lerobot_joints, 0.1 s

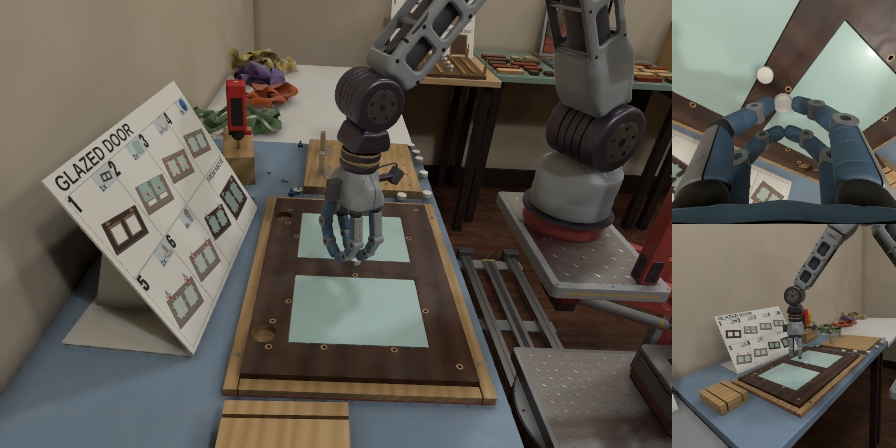R joints -25 26 115 0 36 -101, 757 213 897, 6 3 -100, -58 81 -1, 16, tips 19 -16 147, 18 15 146, -18 7 144, -18 -7 144. Torso joints 367. Base. Camera 800 875 1356, -3 -85 -53, -100 0 5
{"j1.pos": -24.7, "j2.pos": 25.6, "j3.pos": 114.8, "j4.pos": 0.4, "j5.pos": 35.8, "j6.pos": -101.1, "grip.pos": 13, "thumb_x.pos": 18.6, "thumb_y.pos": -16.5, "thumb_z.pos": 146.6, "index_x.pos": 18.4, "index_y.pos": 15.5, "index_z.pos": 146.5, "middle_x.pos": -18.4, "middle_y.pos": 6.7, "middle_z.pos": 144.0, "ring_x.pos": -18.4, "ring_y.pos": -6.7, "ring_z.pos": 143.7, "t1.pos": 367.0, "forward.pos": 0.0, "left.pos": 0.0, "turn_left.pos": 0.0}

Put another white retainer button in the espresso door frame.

{"j1.pos": -25.5, "j2.pos": 26.6, "j3.pos": 114.9, "j4.pos": 0.6, "j5.pos": 34.5, "j6.pos": -100.8, "grip.pos": 1, "thumb_x.pos": 18.6, "thumb_y.pos": -11.0, "thumb_z.pos": 144.6, "index_x.pos": 18.4, "index_y.pos": 8.4, "index_z.pos": 144.4, "middle_x.pos": -18.4, "middle_y.pos": 6.7, "middle_z.pos": 143.5, "ring_x.pos": -18.4, "ring_y.pos": -6.8, "ring_z.pos": 143.7, "t1.pos": 367.0, "forward.pos": 0.0, "left.pos": 0.1, "turn_left.pos": 0.0}
